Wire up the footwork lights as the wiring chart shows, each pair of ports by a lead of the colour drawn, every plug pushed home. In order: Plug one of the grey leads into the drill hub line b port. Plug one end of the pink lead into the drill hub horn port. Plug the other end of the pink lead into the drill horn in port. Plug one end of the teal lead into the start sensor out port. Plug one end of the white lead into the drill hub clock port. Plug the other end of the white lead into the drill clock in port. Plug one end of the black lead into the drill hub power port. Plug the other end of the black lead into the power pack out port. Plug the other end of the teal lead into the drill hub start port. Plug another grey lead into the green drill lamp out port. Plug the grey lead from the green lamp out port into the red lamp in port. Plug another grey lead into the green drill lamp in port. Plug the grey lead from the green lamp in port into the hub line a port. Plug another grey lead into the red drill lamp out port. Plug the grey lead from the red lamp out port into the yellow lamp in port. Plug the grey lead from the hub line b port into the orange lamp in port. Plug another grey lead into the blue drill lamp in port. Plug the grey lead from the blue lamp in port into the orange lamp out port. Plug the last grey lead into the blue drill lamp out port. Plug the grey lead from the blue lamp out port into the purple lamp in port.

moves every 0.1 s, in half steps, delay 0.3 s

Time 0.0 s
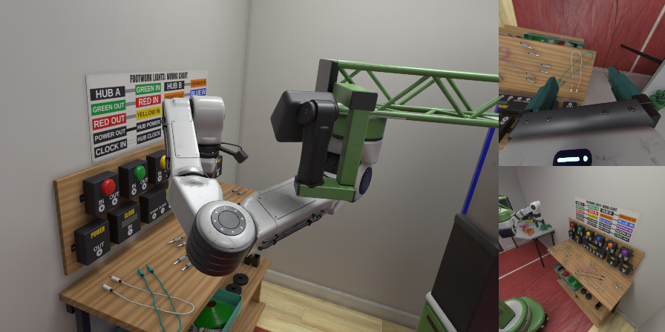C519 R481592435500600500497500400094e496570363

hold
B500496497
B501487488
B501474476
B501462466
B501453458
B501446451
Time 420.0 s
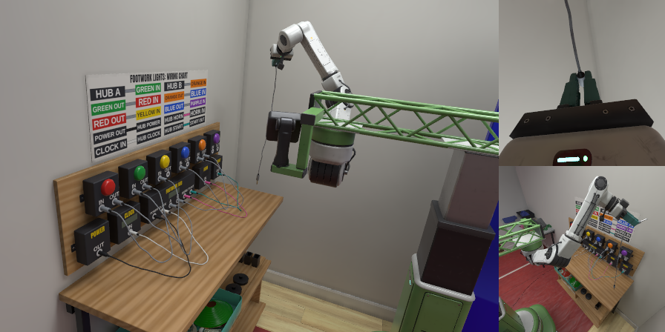C519 R533511659485550585402500483014e598539589

R483508489500486500500
R483508489500486500500
R485508490500486500500
R483510489500486500500
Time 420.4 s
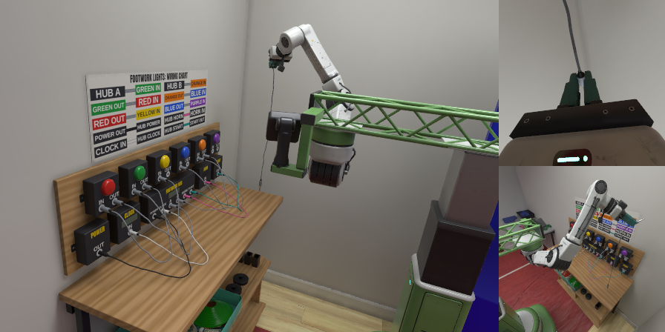C519 R530513657477550584403500474014e599542590

R483514489500486500500
R486528489499488502500
R488544488500492500500e513540515
R489570486498496499500e518552518
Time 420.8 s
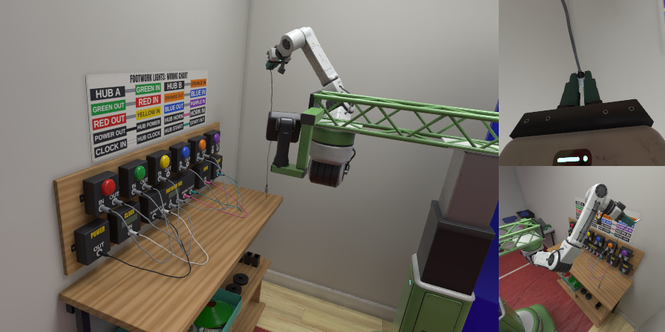C519 R526515655468550581407500463014e600545591

R487588480498496499500e525562517
R482600469493488497500e523564516
R474608458487480494500e516568517
R462614446483470489500e507570517
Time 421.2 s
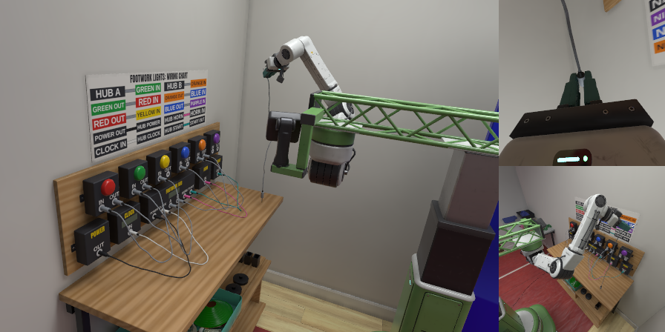C519 R523526652464550579409500458014e602552594

R454618438480462486500e498572517
R451618432477456484500e489572517
R449620426477456482500e483570516
R451620427479456479500e475562515
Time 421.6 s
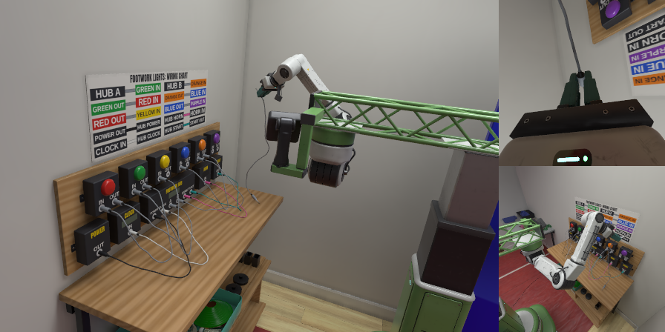C519 R517550643455558568417501444014e606567598

R453618428482456478500e472564513
R453616428484458479500
R454612425486460478500
R452600419488468479500
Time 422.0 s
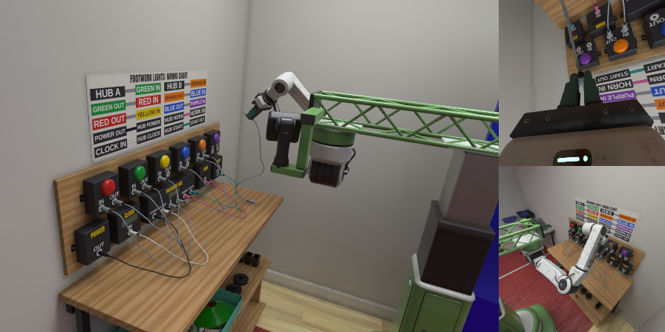C519 R506575628447574542439501421014e603581601

R451586414491478482500
R447570408492488485500
R442560403495496487500e430510511
R440554404496498489500
